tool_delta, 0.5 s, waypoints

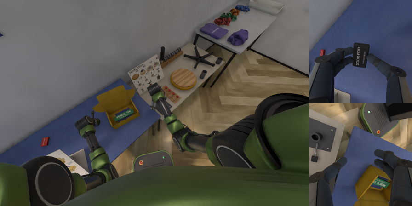R 3 813 431, -8 96 -25, -31 -26 -92, 59, tips 0 -39 145, 12 38 147, -12 38 147. L -521 854 302, -65 71 28, 76 60 25, 28, tips 0 23 144, 12 -23 146, -12 -23 146. Base. Camera 945, 0 87 49, 100 0 0

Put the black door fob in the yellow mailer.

R500500500500500500501t500500500i500500500m500501500 L525539452500552591486t500486495i500511497m500513496 B500500500
